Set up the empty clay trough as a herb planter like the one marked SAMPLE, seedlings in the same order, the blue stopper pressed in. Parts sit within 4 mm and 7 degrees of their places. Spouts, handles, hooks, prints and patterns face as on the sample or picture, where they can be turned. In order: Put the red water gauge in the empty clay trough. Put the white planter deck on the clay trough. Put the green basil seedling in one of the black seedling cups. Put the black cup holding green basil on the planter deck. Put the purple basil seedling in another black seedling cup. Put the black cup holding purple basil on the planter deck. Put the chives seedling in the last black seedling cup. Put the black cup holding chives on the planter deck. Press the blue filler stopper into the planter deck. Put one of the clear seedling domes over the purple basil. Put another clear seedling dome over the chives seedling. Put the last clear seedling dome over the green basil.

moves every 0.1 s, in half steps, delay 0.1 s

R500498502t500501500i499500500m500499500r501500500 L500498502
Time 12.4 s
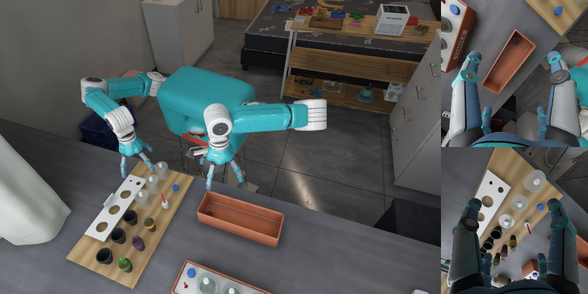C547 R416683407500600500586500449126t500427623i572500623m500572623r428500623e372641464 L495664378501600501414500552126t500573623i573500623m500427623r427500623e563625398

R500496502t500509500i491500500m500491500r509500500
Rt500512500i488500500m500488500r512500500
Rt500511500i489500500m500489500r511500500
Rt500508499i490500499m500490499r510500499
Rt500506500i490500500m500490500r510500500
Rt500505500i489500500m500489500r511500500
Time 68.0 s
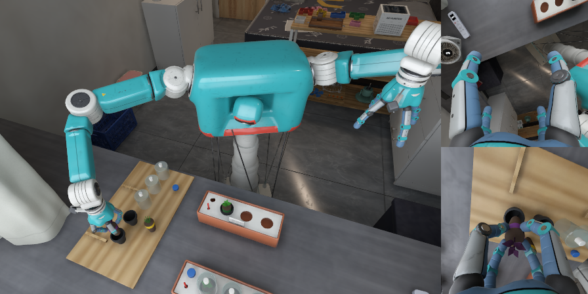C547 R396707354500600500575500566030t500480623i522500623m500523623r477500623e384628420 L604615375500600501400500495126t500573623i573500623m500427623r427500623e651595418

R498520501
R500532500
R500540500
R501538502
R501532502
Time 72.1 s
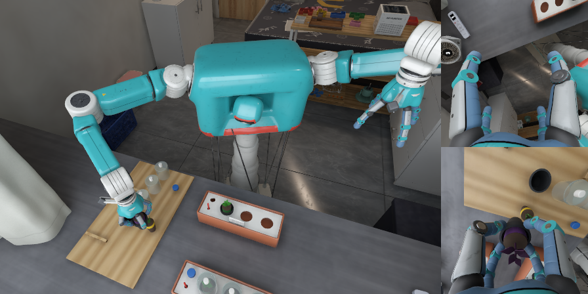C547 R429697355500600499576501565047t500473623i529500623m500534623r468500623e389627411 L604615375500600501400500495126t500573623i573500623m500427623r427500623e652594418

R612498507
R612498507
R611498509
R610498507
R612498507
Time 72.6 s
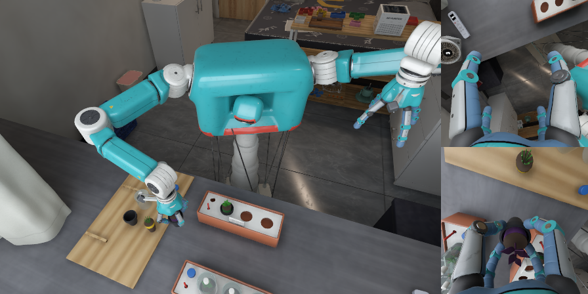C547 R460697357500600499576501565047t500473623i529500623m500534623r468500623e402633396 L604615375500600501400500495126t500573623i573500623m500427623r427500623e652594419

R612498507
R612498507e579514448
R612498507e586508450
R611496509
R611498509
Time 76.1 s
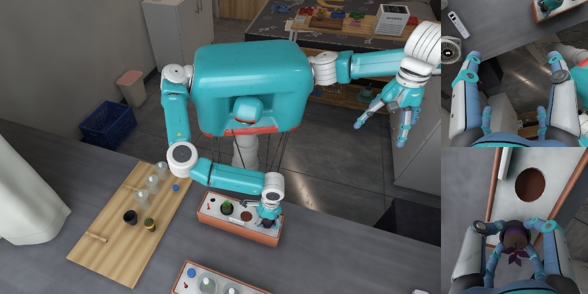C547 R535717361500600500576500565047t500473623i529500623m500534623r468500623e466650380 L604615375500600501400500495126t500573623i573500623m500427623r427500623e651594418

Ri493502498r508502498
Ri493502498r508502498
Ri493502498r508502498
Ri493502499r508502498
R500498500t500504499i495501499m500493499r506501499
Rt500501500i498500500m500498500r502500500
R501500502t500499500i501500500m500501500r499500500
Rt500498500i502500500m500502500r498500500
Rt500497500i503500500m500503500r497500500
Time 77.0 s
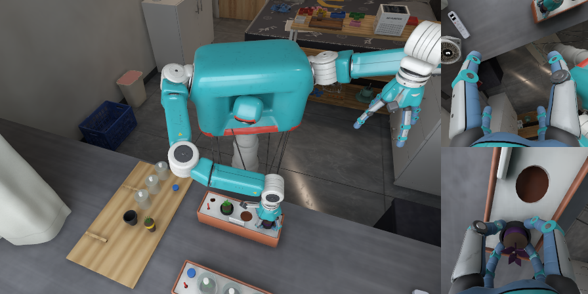C547 R535719361500600500576500565050t500472623i530500623m500535623r467500623e467651380 L604615375500600501400500495126t500573623i573500623m500427623r427500623e652594418

R500498500t500496500i504500500m500504500r496500500
R500492500t500492500i505500500m500505500r495500500
R499472503i505500500r497500500
R498452501m500501500r499500500
R490428502m500498500
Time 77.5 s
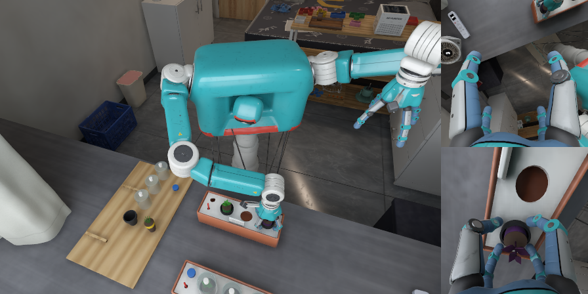C547 R535716361500600500576500565063t500464623i536500623m500540623r462500623e466648379 L604615375500600501400500495126t500573623i573500623m500427623r427500623e652594418

R475416503
R443438502
R412472504
R397492505
R393498505
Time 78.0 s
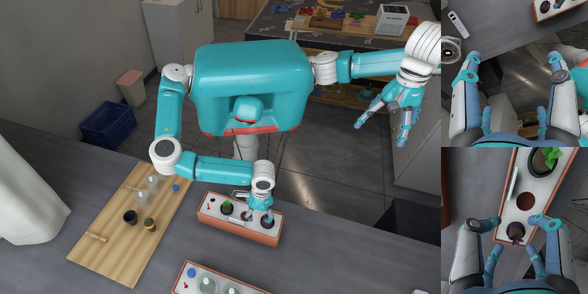C547 R520702361500600499576500565062t500463623i537500623m500538623r463500623e447642377 L604615375500600501400500495126t500573623i573500623m500427623r427500623e652594418

R395500506e401488516
R395500506
R394498504
R393498505
R395500506
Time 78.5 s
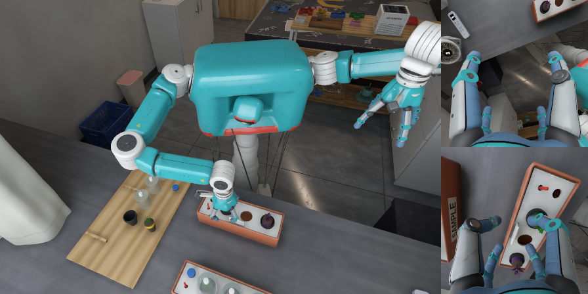C547 R491702362500600499576500565062t500463623i537500623m500538623r463500623e420639385 L604615375500600501400500495126t500573623i573500623m500427623r427500623e652594418

R395500506
R394498504
R394498504
R393498505
R394498504
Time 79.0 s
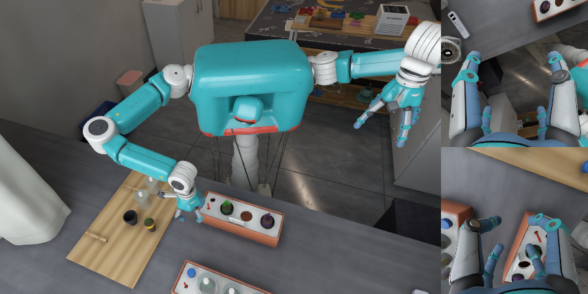C547 R462702363500600499576500565061t500463623i537500623m500538623r463500623e398634400 L604615375500600501400500495126t500573623i573500623m500427623r427500623e652594418

R394500504
R395504506
R397506505
R403510505e471478547
R426516503e482482531
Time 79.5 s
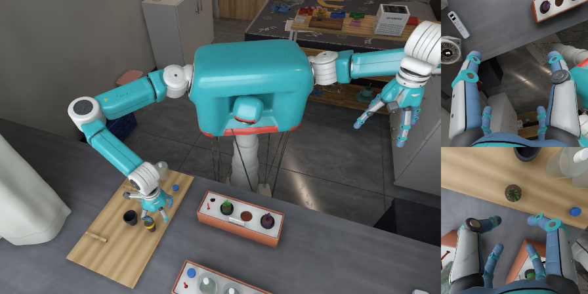C547 R433704364500600500576500565061t500463623i537500623m500538623r463500623e386627416 L604615375500600501400500495126t500573623i573500623m500427623r427500623e652594418

R451520501e492494518
R477516502e497504508
R493510503
R501504502
R501502502
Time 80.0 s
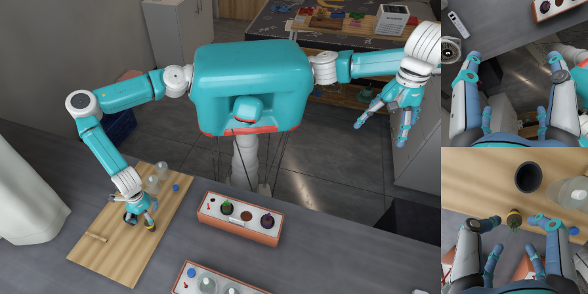C547 R424709364500600500576500565061t500463623i537500623m500538623r463500623e385627418 L604615375500600501400500495126t500573623i573500623m500427623r427500623e652594418

hold
R500498500
hold
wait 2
R501526502t500505500i495500500m500495500r505500500
R501552502
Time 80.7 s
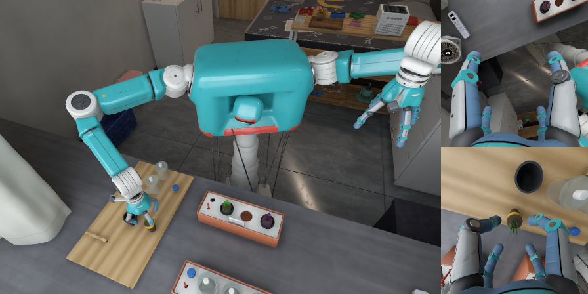C547 R424709364500600499576500565061t500463623i537500623m500538623r463500623e385628418 L604615375500600501400500495126t500573623i573500623m500427623r427500623e652594419

R501560502t500506500i495500500m500495500
R500550500t500506500i495500500m500495500r505500500
R499528503t500506500i495500500m500495500r504500500
Rt500506500i495500500m500495500r504500500
R501498502t500506500i495500500m500495500r504500500
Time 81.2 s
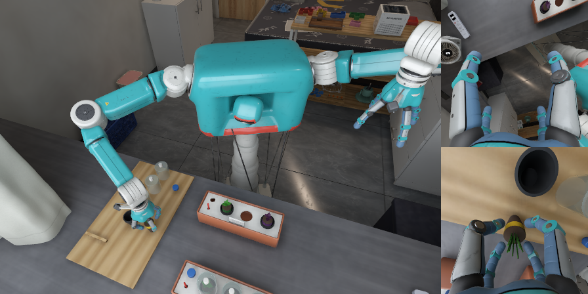C547 R424722364500600500576500565045t500472623i529500623m500530623r469500623e386634416 L604615375500600501400500495126t500573623i573500623m500427623r427500623e652594419

R501498502t500506500i495500500m500495500r504500500
Rt500506500i495500500m500495500r504500500
Rt500506500i495500500m500495500r504500500
R499492503t500501500i495500500m500498500r504500500
R498474501i499500500m500500499r504500501
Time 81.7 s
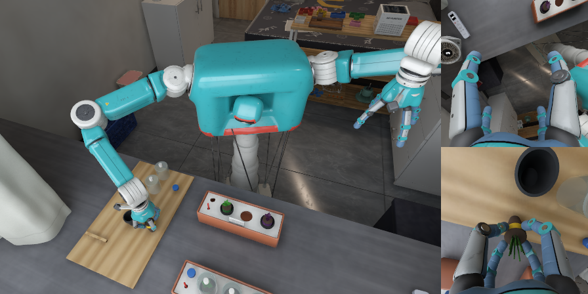C547 R424722364500600500576500565033t500479624i524500624m500526624r475500623e386634416 L604615375500600501400500495126t500573623i573500623m500427623r427500623e652594419

R494452502m500500499r504500500
R479430508t500503499i497500499m500497499r501500500
R460420518t500506498i492500498m500493499r505500498
R435440527
R419468533i493500498m500493498r505500498
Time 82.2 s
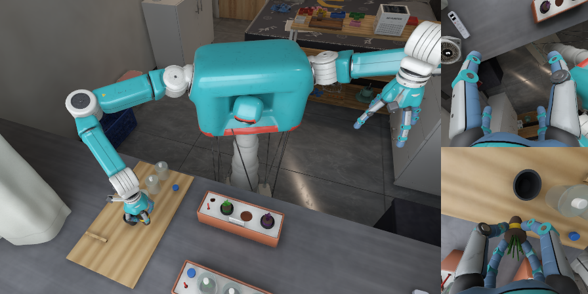C547 R418707366500600499576501565032t500480624i523500624m500525623r477500623e382623425 L604615375500600501400500495126t500573623i573500623m500427623r427500623e652594418

R424490531
R445500523
R471504513
R491506505
R499506503
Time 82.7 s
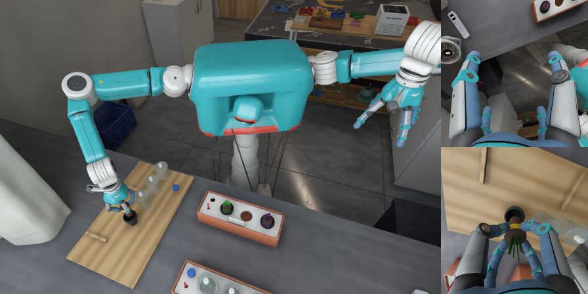C547 R403706372500600500576500565030t500480623i522500624m500524623r477500623e380619432 L604615375500600501400500495126t500573623i573500623m500427623r427500623e652594418

R500502500
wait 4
R501498502
hold
hold
R500502500
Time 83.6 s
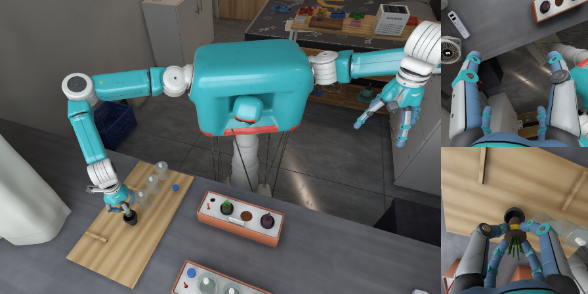C547 R403707372500600500576500565030t500481623i521500624m500524623r477500623e380619432 L604615375500600501400500495126t500573623i573500623m500427623r427500623e652594419

R499510498
R497520499
R498530501t500503499m499494498
R498538501m499494498
R501540502m499494498
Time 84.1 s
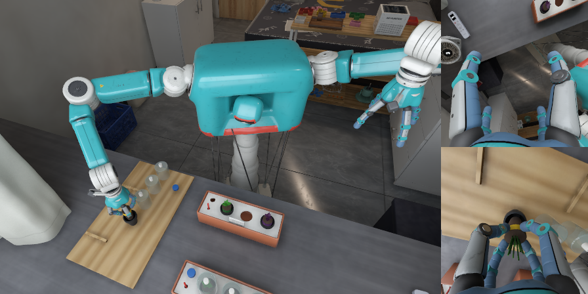C547 R403714372500600500576500565029t500481623i521500624m500524623r477500623e380623430 L604615375500600501400500495126t500573623i573500623m500427623r427500623e652594419

R501532502m499495498
R501524502m499495498
R499518503m498495498
R500514500m498495499
R500506500m498495499
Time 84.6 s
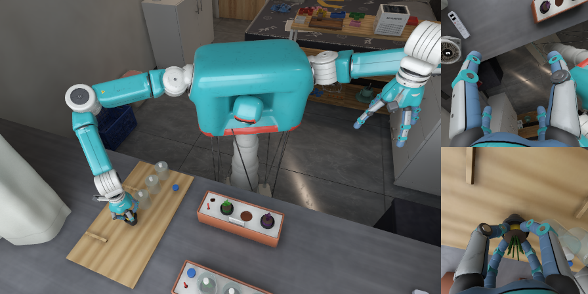C547 R403721372500600500576500565029t500481623i521500624m500523623r477500623e380628428 L604615375500600501400500495126t500573623i573500623m500427623r427500623e652594419

Rm498495499
Ri495500498m498494498
Rm498494498
Rm499495498
Rt500502499i496500498m499496498r503500499
R500500500t500501500i499500500m500499500r501500500
Rt500499500i501500500m500501500r499500500
R500500500t500498500i502500500m500502500r498500500
Rt500496500i504500500m500503500r496500500
Rt500495500i505500500m500505500r495500500
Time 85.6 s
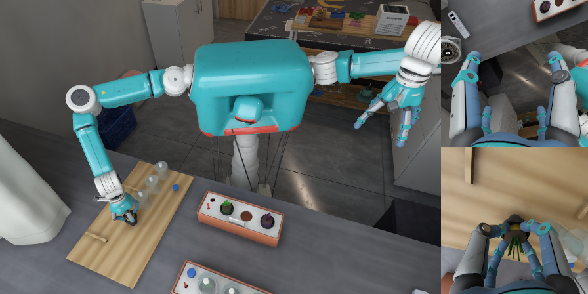C547 R403721372500600500576500565031t500480623i522500623m500525623r476500623e380628428 L604615375500600501400500495126t500573623i573500623m500427623r427500623e652594419

Rt500484500i514500500m500514500r486500500
Rt500478500i520500500m500520500r480500500
Ri521500499m500521499r484500500
Rt500493500i510500500m500507500r495500500
Rt500501500i501500500m500498500
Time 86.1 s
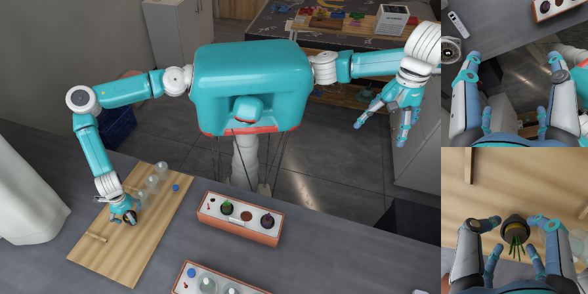C547 R403722372500600500576500565072t500459623i541500623m500544623r458500623e380628428 L604615375500600501400500495126t500573623i573500623m500427623r427500623e652594419

Ri496500500r503500500
Ri496500500m500495500
Rm500497500
R500500500t500505500i496500500m500496500r505500500
R501508502i495500500m500495500
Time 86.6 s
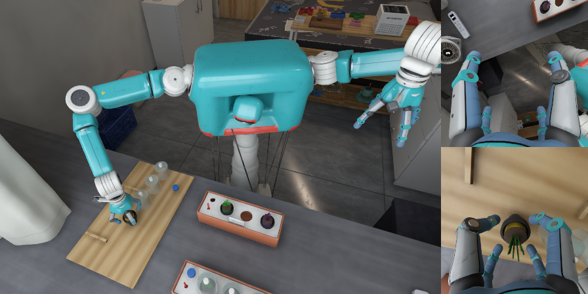C547 R403722372500600500576500565065t500461623i539500623m500539623r461500623e381628428 L604615375500600501400500495126t500573623i573500623m500427623r427500623e652594419

R501512504t500505500r505500500
R501508504t500505500i495500500m500495500r505500500
Rt500505500i495500500m500495500r505500500
Rt500505500i495500500r505500500
Rt500505500i495500500m500496500r505500500
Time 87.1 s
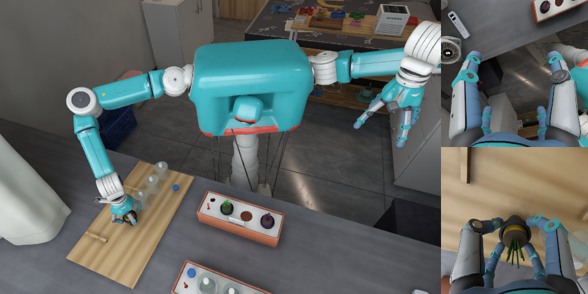C547 R403724372500600500576500565051t500468623i533500623m500533623r468500623e381629427 L604615375500600501400500495126t500573623i573500623m500427623r427500623e652594419

R503494501t500500499i501500500m500501500r505500500
R515480501t500504499i496500499m500496499r504500499e500488496
R534466500t500507497i490500497m500490497r508500497e500484494
R562456500500504500500t500507498e502490489
R585454498500508500500m500491498e507496478
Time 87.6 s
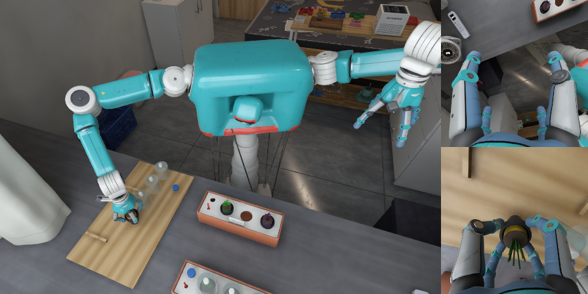C547 R409719372500600500576500565048t500470623i532500623m500532623r470500623e381627426 L604615375500600501400500495126t500573623i573500623m500427623r427500623e652594419

R597458497500512500500m500492498e513502467
R602460498500516500500
R604462497500516500500
R604464497500516500500
R604466497500516500500
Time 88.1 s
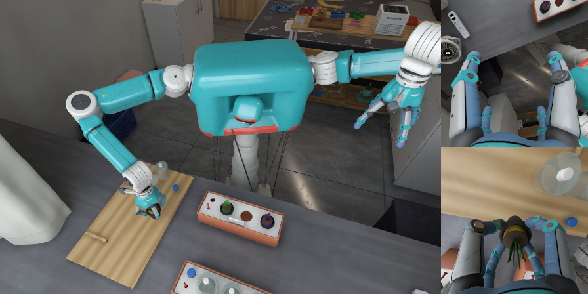C547 R436709371500600499584501555048t500470623i532500623m500531623r470500623e386629415 L604615375500600501400500495126t500573623i573500623m500427623r427500623e652594419

R604466497502516499500
R604466497502516499500
R604466499500516500500e554512434
R603464499499516498500e563508435
R603464499500516500500e568510438
